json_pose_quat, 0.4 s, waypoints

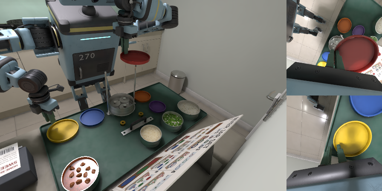R 352 -336 53, 0 1 -100, 85 52 1, 18. L 357 58 320, 0 1 -100, 96 26 0, 4. Base. Camera 953 -313 572, -60 53 -59, 61 79 9
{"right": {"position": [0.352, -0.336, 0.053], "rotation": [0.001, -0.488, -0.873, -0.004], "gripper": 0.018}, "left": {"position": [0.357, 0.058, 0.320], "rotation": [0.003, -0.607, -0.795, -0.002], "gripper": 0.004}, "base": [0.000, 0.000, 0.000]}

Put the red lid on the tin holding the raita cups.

{"left": {"position": [0.359, 0.000, 0.315], "rotation": [-0.001, -0.633, -0.774, -0.001], "gripper": 0.000}}
